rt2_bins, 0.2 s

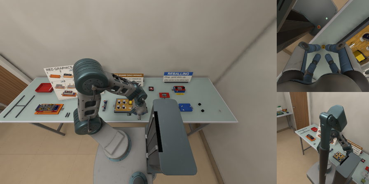R -67 -233 54, 0 0 -100, 0 -100 0, 28, tips 0 -23 157, 23 0 157, 0 23 158, -23 0 157. Base. Head -90 52. Camera -60 88 746, 0 -62 -79, -100 0 0

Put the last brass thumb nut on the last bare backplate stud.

0 129 127 117 128 128 128 210 128 128 128 128 128 128 128 128 128 128 128 128 128 128 128 128 128
